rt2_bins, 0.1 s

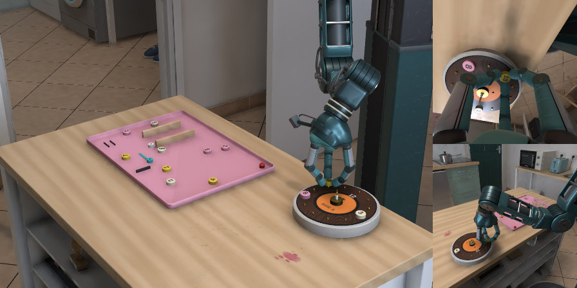R 197 385 53, 0 0 -100, -97 -25 0, 18, tips 0 -16 152, 16 9 152, -15 9 151. Base. Camera 684 1746 860, -15 -88 -45, -98 18 -2

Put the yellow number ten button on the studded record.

0 128 128 126 128 128 128 249 128 128 128 128 128 128 128 128 128 128 128 128
